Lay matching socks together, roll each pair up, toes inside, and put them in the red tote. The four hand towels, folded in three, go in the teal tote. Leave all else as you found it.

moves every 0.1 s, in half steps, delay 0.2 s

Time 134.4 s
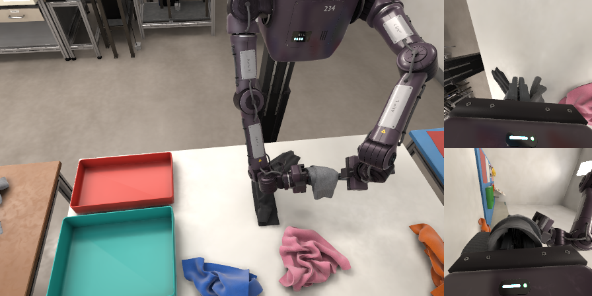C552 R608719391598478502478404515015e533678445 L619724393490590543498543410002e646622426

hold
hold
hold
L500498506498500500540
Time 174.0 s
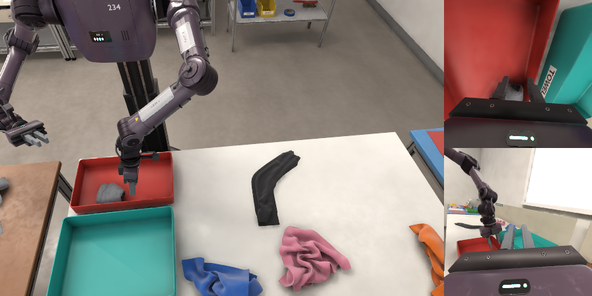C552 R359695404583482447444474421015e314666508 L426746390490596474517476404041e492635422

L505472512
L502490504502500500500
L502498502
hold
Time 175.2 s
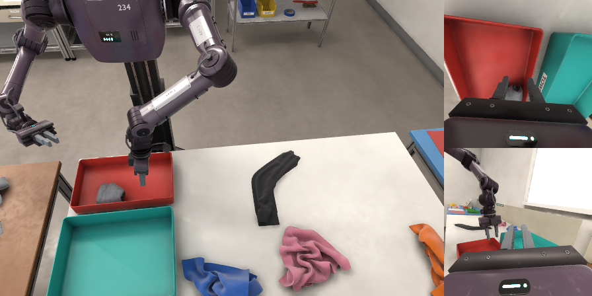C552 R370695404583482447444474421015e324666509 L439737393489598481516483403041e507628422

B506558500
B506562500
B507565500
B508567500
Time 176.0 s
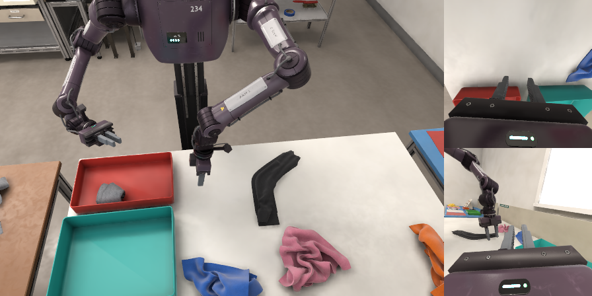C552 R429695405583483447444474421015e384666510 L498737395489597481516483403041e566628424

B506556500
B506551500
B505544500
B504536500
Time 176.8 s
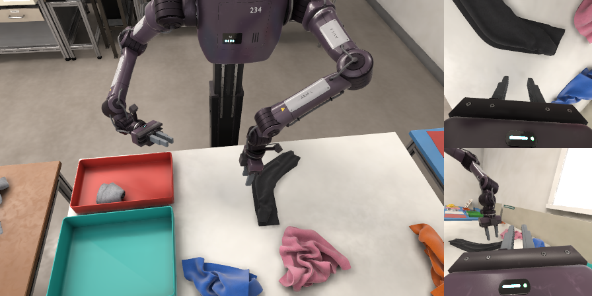C552 R467695406583483447444474421015e420666511 L536737396488597481516483403041e603628425

hold
hold
hold
hold
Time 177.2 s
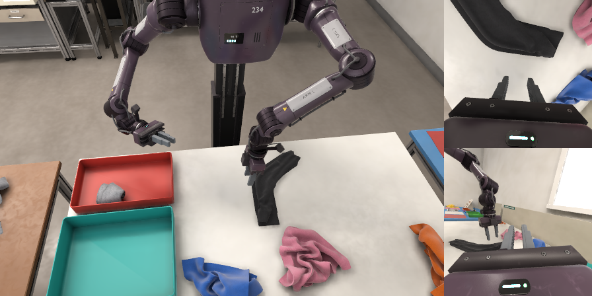C552 R467695406583482447444474421015e423666511 L536736396489597481516483403041e605628425

hold
R508502504500500500540 L519498515502506498500
R514506503502500500540e512512495 L538500530502514496500
R526510505502498502540e522522497 L558502545504522496500
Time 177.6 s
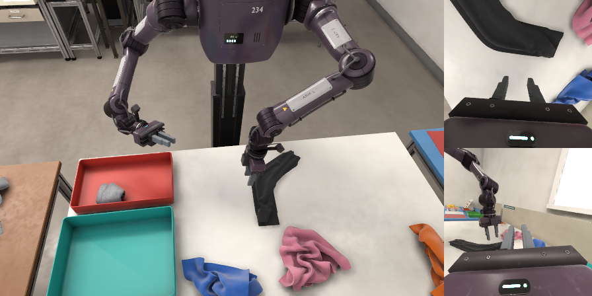C552 R468695406583483447444474421015e423666511 L537736396489598481515483403041e605628425

R536512506502498502540e528526497 L571504556506526494500
R542514508504498502540e530524496 L575506560506528494500
R544516508504498502540e524518497 L573506558506530494500e552492529
R546520508504496500530e518516495 L567510555506530492500e552504533
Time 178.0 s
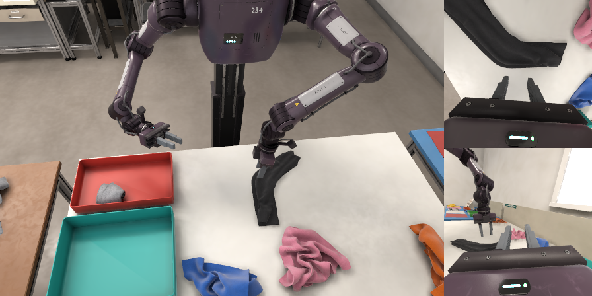C552 R473698407584484447445476420035e427670511 L550737406490599486498486401041e614625428

R548522508e516514495 L563512551506530492500e548512536
R550522505502498502500 L557512547508528492500e544514534
R552524507504498502500 L552514545508528492500e536518532
R557524509504498502500 L548514544506530494500e532516532
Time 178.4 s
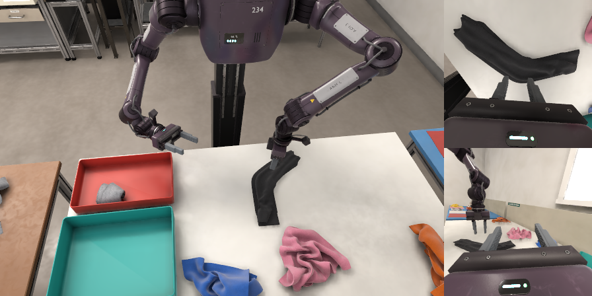C552 R485704408585486449447477418072e433674511 L566740419494600493472492404041e628625437

R559524509504498502500 L544516540506530494500e526516529
R560526507504498502500 L536516534506528494500e517516521
R560528507504498502500 L530518533504528494500e511514515
R563530509504496502500 L526520531502526496500e513516519
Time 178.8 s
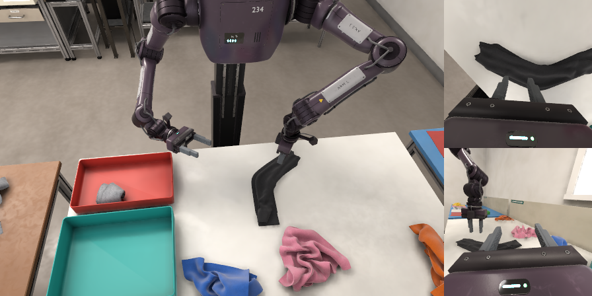C552 R498709410586488450449479417072e437676510 L575744428498600499451498413041e634629444

R569530510506496502500 L523524527500524498500e517520525
R575532510506496502500 L519530525500522500500e513520521
R579534510506496502500 L517534523500522500500e509522520
R581536510506496504500 L515536519500524500500e507526520
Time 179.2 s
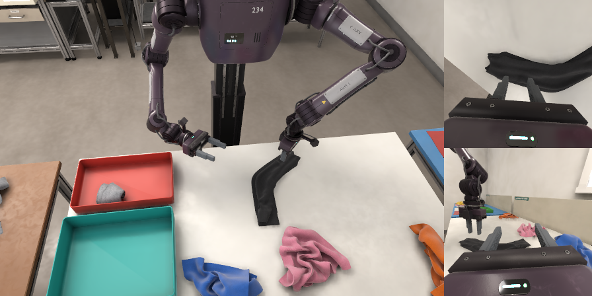C552 R511715411587491452451482415072e441679509 L580748433500600500437500423041e637632448

R583536510506496502500 L511538517500522500500
R569530508504498502500 L507532514500518500500
R548522508504498502500 L503522510498514500500
R522512507 L500510504
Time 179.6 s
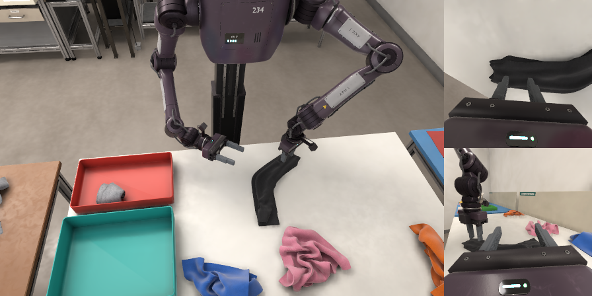C552 R529723413588493454453485413072e449683506 L583757437500600501424500435041e638637451

R504502504 L498502504
hold
R498500502
hold
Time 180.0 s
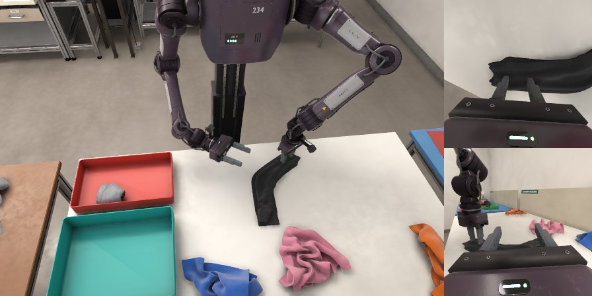C552 R534726414589495454454486412072e452685505 L583759438500600500422499438041e637638451

hold
R496500500 L498498500
R494500500 L496498500
hold
hold
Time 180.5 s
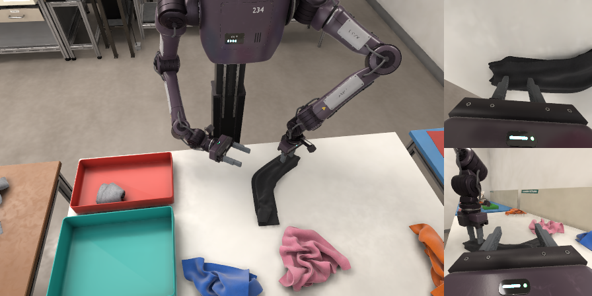C552 R534726414589495454454486412072e452685504 L583759438500600500422500438041e637638451

L498500502
hold
L498502500
L500508500
L500514498502502500500
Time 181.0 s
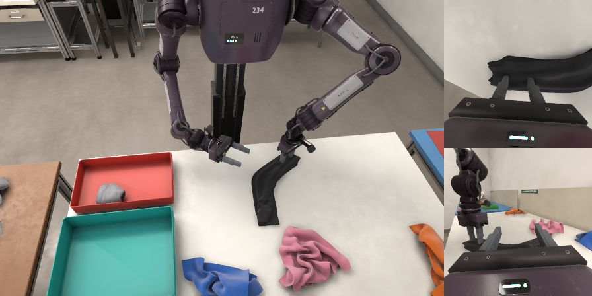C552 R533726414589495454454486412072e452685504 L582759438500600500422500438041e637638451

L500516498
L500512498
hold
hold
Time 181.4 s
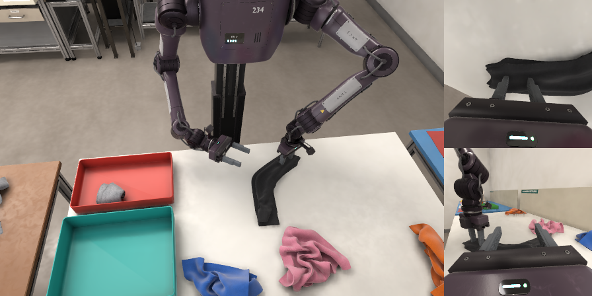C552 R533726414589495454454486412072e452685504 L583762437500600501421500439041e636640450

hold
L498500502
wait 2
L500502502
hold
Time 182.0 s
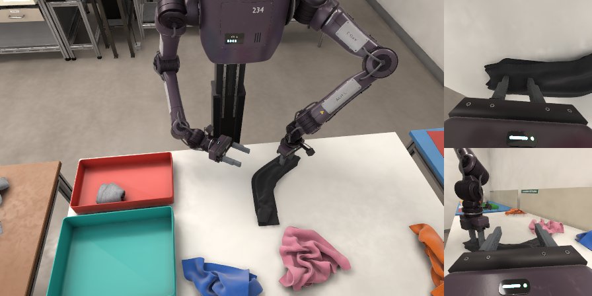C552 R533726414589495454454486412072e452685504 L583763437500600500421500439041e635640450

hold
L498500502
hold
L500502502
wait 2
L498500502500500500497
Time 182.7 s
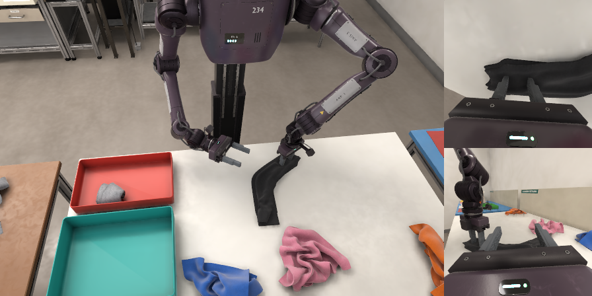C552 R533726414589495454454486412072e452685504 L583763437500600500421500439041e635641450

L498502502500500500496
L500502502500500500508
hold
L498500502500500500497
hold
L500502502
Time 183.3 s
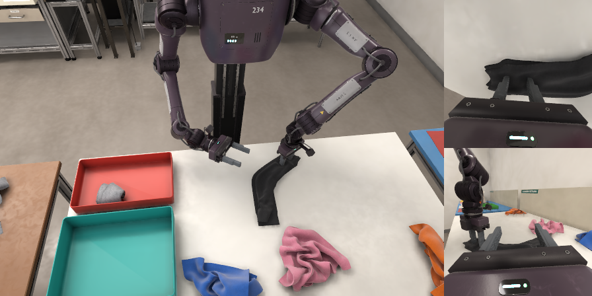C552 R533726414589495454454486412072e452685504 L583763437500600500421500439038e635641450

L500502502500500498508
hold
hold
L498502502500500500497
hold
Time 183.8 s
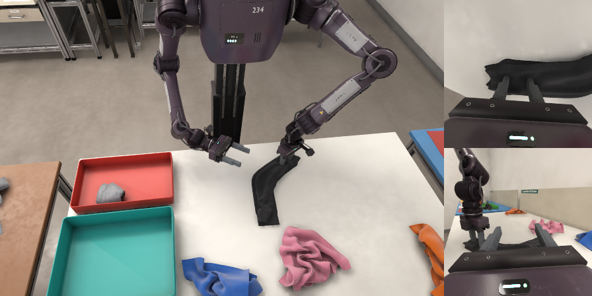C552 R533726414589495454454486412072e452685504 L583763437500600500421501439036e635641450

hold
L500502502500500500508
hold
L500502502500500500497
hold
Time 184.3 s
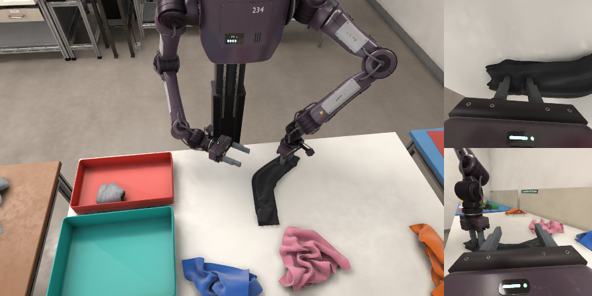C552 R533726414589495454454486412072e452685504 L583763437500600500421500439033e635641450

hold
hold
hold
L498502502500500500497
hold
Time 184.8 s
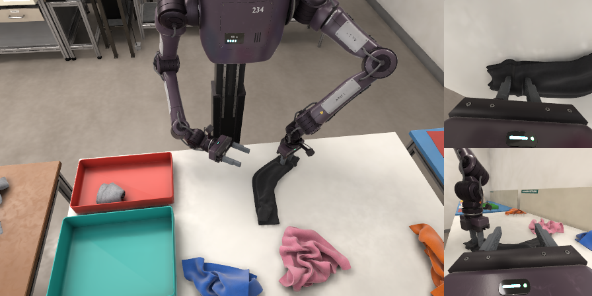C552 R533726414589495454454486412072e452685504 L583763437500600500421500439030e635641450

L500502502500500500497
hold
L500502502500500500497
hold
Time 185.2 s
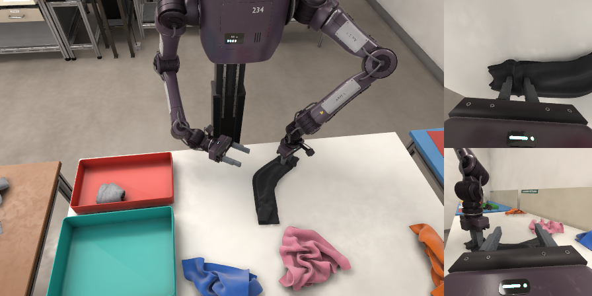C552 R533726414589495454454486412072e452685504 L583763437500600500421500439025e635641450

L500502502500500500497
hold
L500502502500500500497
hold
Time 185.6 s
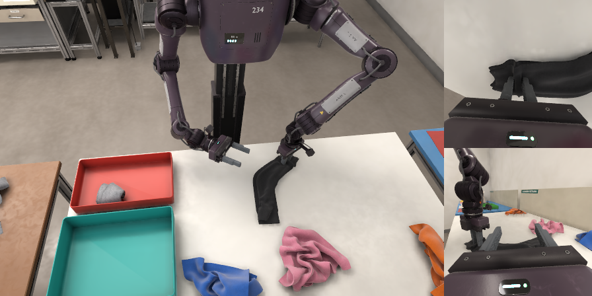C552 R533726414589495454454486412072e452685504 L583763437500600500421500439019e635641450

L500502502500500500497
hold
L500502502500500500497
hold
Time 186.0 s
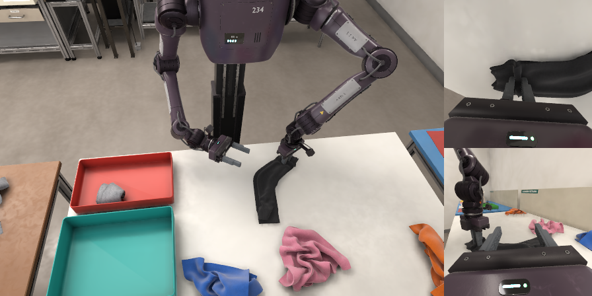C552 R533726414589495454454486412072e452685504 L583763437500600500421500439014e635641450

L500502502500498498497
hold
L498502502500500500497
hold
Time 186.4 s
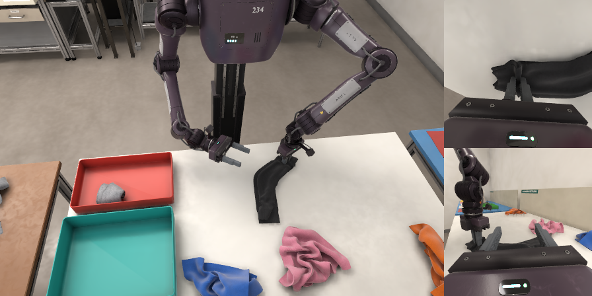C552 R533726414589495454454486412072e452685504 L583763437500600500421500438009e635641450

hold
hold
hold
L500502502500500500508
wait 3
L494486500500498500504
L490472501
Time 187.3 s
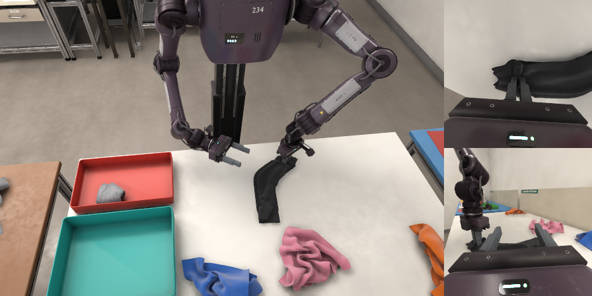C552 R533726414589495454454486412072e452685504 L583763437500600500421500438006e635641450

L484456495500496500500
L480442491500494500500
L477440487500494500504
L477444483498494500500
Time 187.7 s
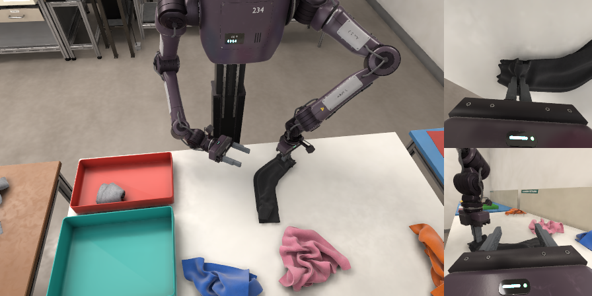C552 R534726414589495454454486412072e452685504 L580756436500600500423500436005e636639450

L477448481500492498500
L479450475500488498500
L478454467500488500500e487478477
L480456461500488500500
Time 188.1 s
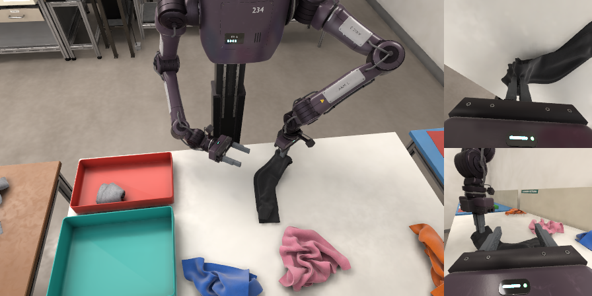C552 R533726414589495454454486412072e452685504 L575744432500600500427500432005e636634448

L480458455500488500500
L479460449500486500500
L479462449500486500500
L477464449500486500500
